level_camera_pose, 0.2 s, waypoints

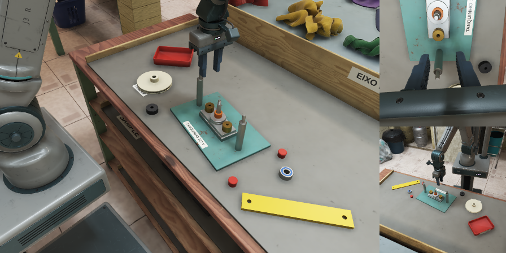R 57 454 688, 0 100 1, -83 1 -55, 37. Base. Camera 661, 0 70 71, 100 0 0
R514614422500600501417501445037 B500500500

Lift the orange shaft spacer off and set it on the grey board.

R520615416501600500413501450037
